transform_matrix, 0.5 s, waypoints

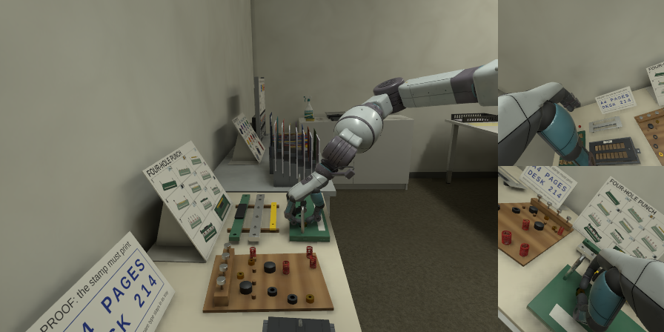R 639 -366 28, 0 0 -100, 100 -2 0, 3, tips 24 41 133, 28 72 135, 9 56 80. L 725 149 589, 0 0 -100, -99 -12 0, 119, tips 22 14 152, 30 -130 154, 6 -130 154. Camera 868 541 479, -7 -96 -26, -100 8 -4
right matrix: 0.021 1.000 0.005 0.639 1.000 -0.021 -0.003 -0.366 -0.003 0.005 -1.000 0.028; gripper: 0.003; thumb: 0.024 0.041 0.133; index: 0.028 0.072 0.135; middle: 0.009 0.056 0.080
left matrix: 0.117 -0.993 0.000 0.725 -0.993 -0.117 0.002 0.149 -0.002 0.000 -1.000 0.589; gripper: 0.119; thumb: 0.022 0.014 0.152; index: 0.030 -0.130 0.154; middle: 0.006 -0.130 0.154

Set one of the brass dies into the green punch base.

right matrix: 0.021 1.000 0.005 0.645 1.000 -0.021 -0.004 -0.366 -0.003 0.005 -1.000 0.034; gripper: 0.000; thumb: 0.025 0.049 0.130; index: 0.028 0.065 0.132; middle: 0.009 0.056 0.081
left matrix: 0.117 -0.993 0.000 0.725 -0.993 -0.117 0.002 0.149 -0.002 0.000 -1.000 0.590
